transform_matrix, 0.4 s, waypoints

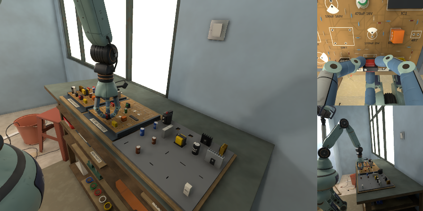R 358 133 866, 0 0 -100, -51 -86 0, 20, tips 0 -17 147, 16 9 146, -16 9 146. Base. Camera 64 -404 1197, 69 59 -42, 68 -73 9
matrix: 0.861 -0.509 -0.002 0.358 -0.509 -0.861 -0.002 0.133 -0.001 0.003 -1.000 0.866; gripper: 0.020; thumb: 0.000 -0.017 0.147; index: 0.016 0.009 0.146; middle: -0.016 0.009 0.146
base: 0.000 0.000 0.000

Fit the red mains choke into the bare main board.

matrix: 0.862 -0.507 -0.004 0.358 -0.507 -0.862 -0.001 0.133 -0.003 0.002 -1.000 0.863; gripper: 0.005; thumb: 0.000 -0.013 0.145; index: 0.012 0.006 0.144; middle: -0.011 0.006 0.145
